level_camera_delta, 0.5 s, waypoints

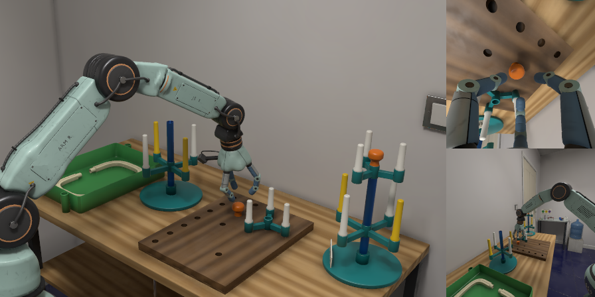R 58 718 1439, 16 98 13, 60 -20 77, 53, tips 0 -35 146, 30 18 147, -30 17 146. Base. Camera 821, 1 38 93, 100 -2 0

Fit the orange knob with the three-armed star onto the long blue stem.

R499515500500499500501t500500500i500500499m499500500 B500500500
